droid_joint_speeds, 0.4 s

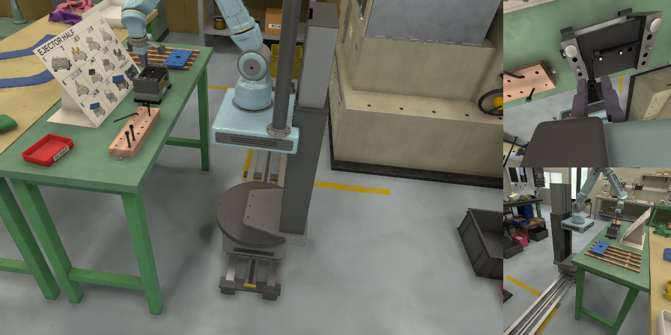R joints 3 22 13 117 -35 50 11, 489 19 981, 3 -17 -99, 0 -99 17, 19. Torso joints 515. Base. Camera -92 1323 1597, 8 -77 -63, -99 -14 4

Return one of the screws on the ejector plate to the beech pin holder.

[0.01, 0.00, 0.00, 0.00, 0.00, 0.00, -0.01, 0.91, 0.000, 0.000, 0.000, 0.000]
